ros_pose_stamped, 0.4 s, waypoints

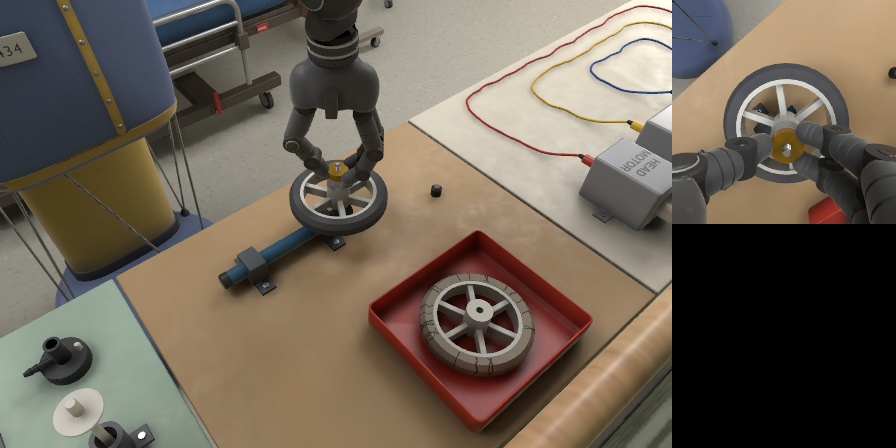R 605 222 885, -1 0 -100, 70 72 0, 18, tips 0 -21 176, 15 19 177, -15 19 177. Camera 1031 -122 1384, -52 41 -75, 64 76 -2
pose: {position: {x: 0.6055, y: 0.2220, z: 0.8852}, orientation: {x: -0.376, y: -0.927, z: 0.001, w: 0.004}}
gripper: {position: 0.0177}
thumb: {thumb_x: 0.0000, thumb_y: -0.0210, thumb_z: 0.1757}
index: {index_x: 0.0152, index_y: 0.0194, index_z: 0.1770}
middle: {middle_x: -0.0152, middle_y: 0.0190, middle_z: 0.1768}

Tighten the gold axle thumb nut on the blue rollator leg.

pose: {position: {x: 0.6058, y: 0.2226, z: 0.8849}, orientation: {x: -0.316, y: -0.949, z: 0.000, w: 0.001}}
gripper: {position: 0.0244}
thumb: {thumb_x: 0.0000, thumb_y: -0.0248, thumb_z: 0.1757}
index: {index_x: 0.0152, index_y: 0.0237, index_z: 0.1770}
middle: {middle_x: -0.0152, middle_y: 0.0230, middle_z: 0.1769}
